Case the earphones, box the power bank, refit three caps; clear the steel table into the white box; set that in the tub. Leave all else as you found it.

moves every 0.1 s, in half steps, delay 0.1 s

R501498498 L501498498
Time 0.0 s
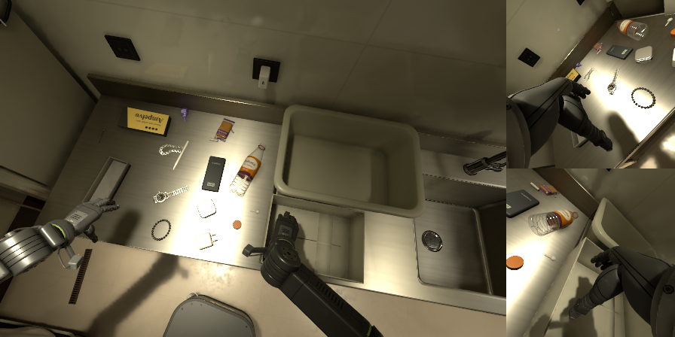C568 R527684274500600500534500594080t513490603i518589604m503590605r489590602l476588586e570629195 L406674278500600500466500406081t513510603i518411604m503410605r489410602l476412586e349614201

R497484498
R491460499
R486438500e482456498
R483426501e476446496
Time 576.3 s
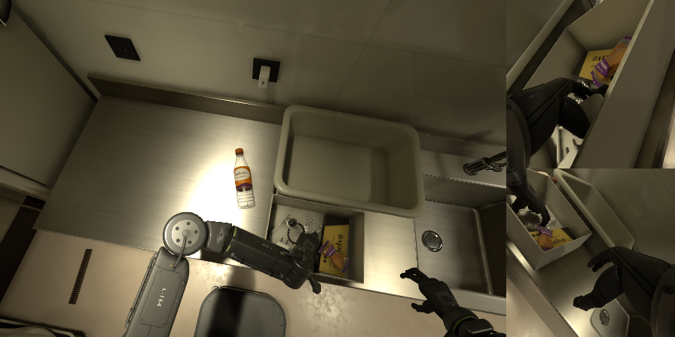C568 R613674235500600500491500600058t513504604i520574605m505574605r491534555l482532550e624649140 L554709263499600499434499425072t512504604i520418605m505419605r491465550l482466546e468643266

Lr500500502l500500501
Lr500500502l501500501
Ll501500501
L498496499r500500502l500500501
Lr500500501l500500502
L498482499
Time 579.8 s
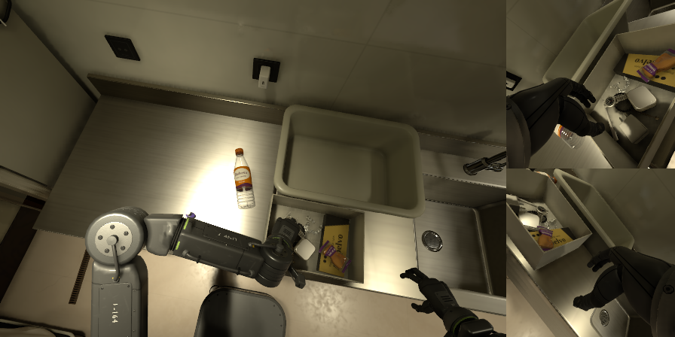C568 R613674235500600500491500600058t513504604i520574605m505574605r491534555l482532550e624649140 L529678270500600500446500416035t512485605i520437606m505438605r492466555l482467550e443617263

L342526539500470500500i500502500
L339526540502470501500t501491498i499506499m500505499r500500498l501500498e362528454
L339526540502470501500t500498500i500501500m500501500r500501500l501500500e366530442
L339526540502470501500i500499500m500499500r500500501e368534432
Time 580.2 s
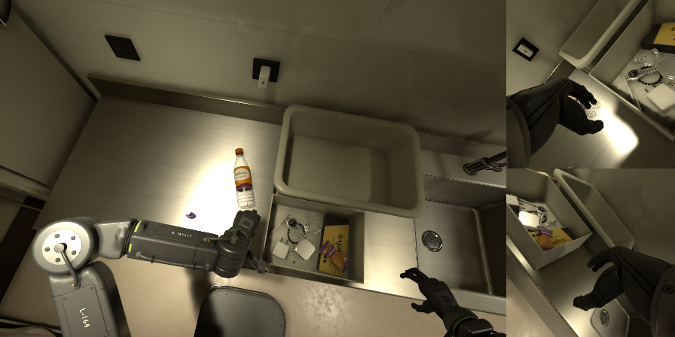C568 R613674235500600500491500600058t513504604i520574605m505574605r491534555l482532550e624649140 L501682278500600501463501407024t513479604i519443605m505442605r492466555l482467549e415622256

L341526541502470501500r500500501l500500501e378540424
L341526541500470500500e388544416
L342526539500470500500t500501500i500499500
L348526538502470501500
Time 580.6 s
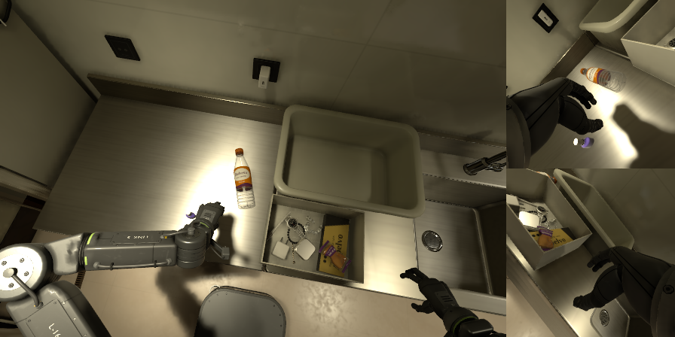C568 R613674235500600500491500600058t513504604i520574605m505574605r491534555l482532550e624649140 L476687285501600501479501402028t512481605i520441605m505440605r492466556l482467550e395629242

L371522532502474501500
L397518525501480503500
L435510515
hold
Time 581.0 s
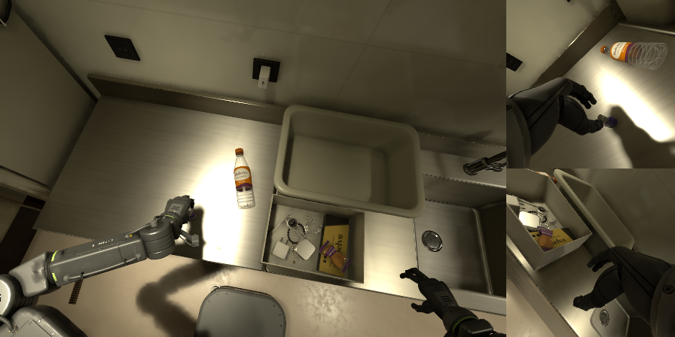C568 R613673235500600500491500600058t513504604i520574605m505574605r491534555l482532550e624649140 L456690290500600502492502400029t512481605i520440605m505440605r492466556l482467550e386636232

L487502501
L496500499500498500500
hold
hold
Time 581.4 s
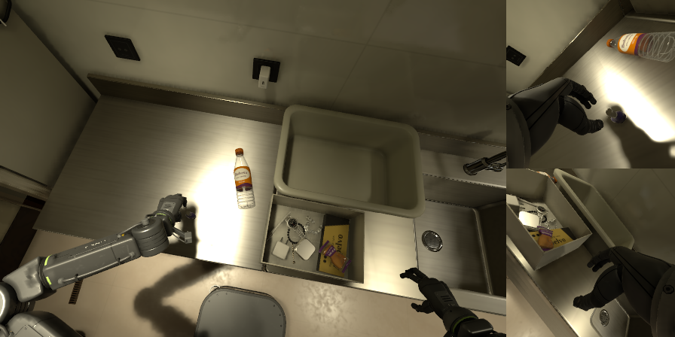C568 R613674235500600500491500600058t513504604i520574605m505574605r491534555l482532550e624649140 L453691290500600501494501400029t512481605i520440605m505440605r492466556l482467550e385636231

hold
hold
L501498498
hold
L501498498
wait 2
L512522501500494500500
L519544503500490500500
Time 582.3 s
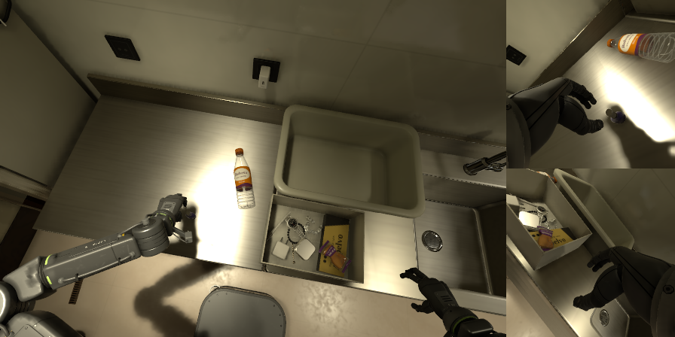C568 R613673235500600500491500600058t513504604i520574605m505574605r491534555l482532550e624649140 L454691290500600501494501400029t512481605i520440605m505440605r492466556l482467550e385636231

L521562504500490500500
L513564502
L506548499
hold
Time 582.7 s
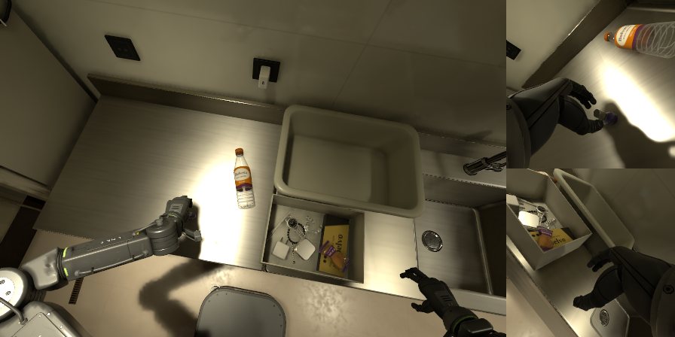C568 R613674235500600500491500600058t513504604i520574605m505574605r491534555l482532550e624649140 L457701291500600501499501400029t512481605i520440605m505440605r492466556l482467550e389638237

hold
hold
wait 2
Lt500494500i500505500m500505500
hold
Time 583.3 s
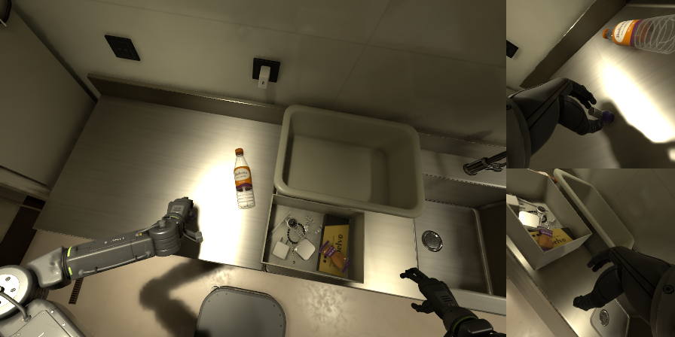C568 R613674235500600500491500600058t513504604i520574605m505574605r491534555l482532550e624649140 L457702291500600501499501400029t512481605i520440605m505440605r492466556l482467550e389638237

Li500505500m500505500
Lt500495500i500506500m500505500
Lt500496500i500505500m500505500
Lt500496500i500506500m500505500
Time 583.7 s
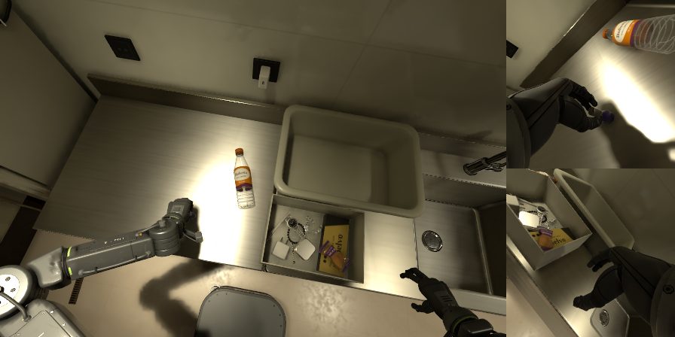C568 R613674235500600500491500600058t513504604i520574605m505574605r491534555l482532550e624649140 L457702291500600501499501400015t513474605i520447606m505447605r492466556l482467550e389638237

Lt500495500i500506500m500505500
Lt500497500i500506500m500505500
Lt500497499i500502499m500501499
Lt501492497i499503498m500502498r500500498l500500498
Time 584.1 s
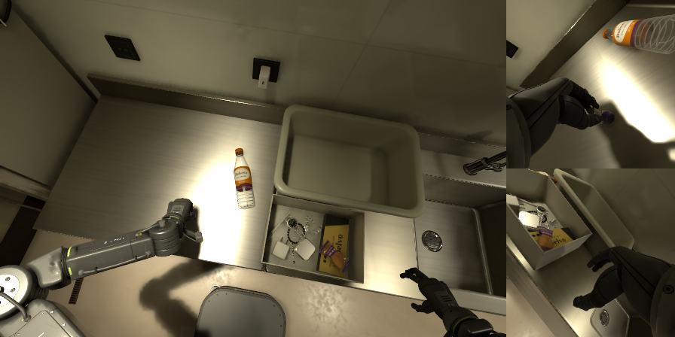C568 R613673235500600500491500600058t513504604i520574605m505574605r491534555l482532550e624649140 L457702291500600501499501400009t512473605i520452606m505451606r492466556l482467550e389638237

Lt501490497
Lt501490497i499504498m500504498r500500497l501500498
Li499505499l501500498
Lt501492498r500500498
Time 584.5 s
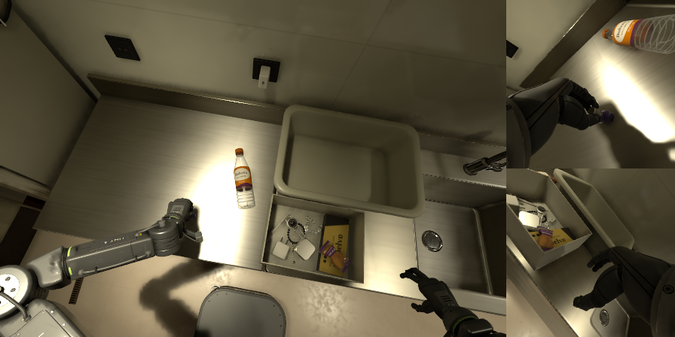C568 R613674235500600500491500600058t513504604i520574605m505574605r491534555l482532550e624649140 L457702291500600501499501400008t513471604i520451605m505450605r492466554l482467548e389638237

Lr500500498l500500498
hold
Li499505498r500500498l500500498
L501484498500502500500
L501456498500504500500
